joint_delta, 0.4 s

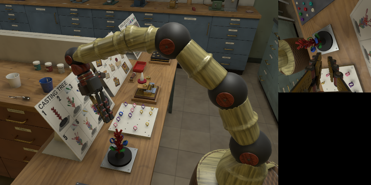R joints 12 30 14 69 7 98 -83, 582 -78 997, -49 23 -84, 80 -28 -53, 16. Torso joints 108. Base. Camera 281 589 1594, 19 -81 -55, -97 -23 0

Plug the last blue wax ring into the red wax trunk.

R554371544611470276755500
